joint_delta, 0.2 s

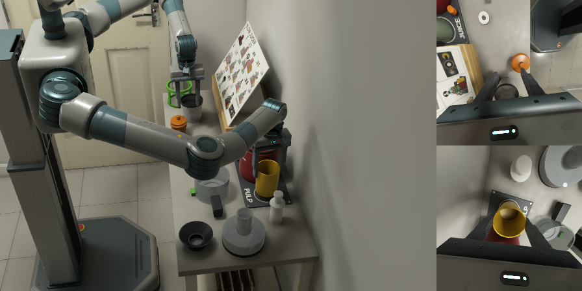R joints 76 28 -83 76 -102 87 -50, 708 -191 120, 0 0 -100, -99 -13 0, 83. L joints 98 46 -115 128 -97 72 -6, 467 219 159, 0 0 -100, -100 -4 0, 64. Torso joints 741. Base. Camera 354 -1388 1242, 11 77 -63, 99 -14 0

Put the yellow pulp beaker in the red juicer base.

R497500499498498496498490 B500500500
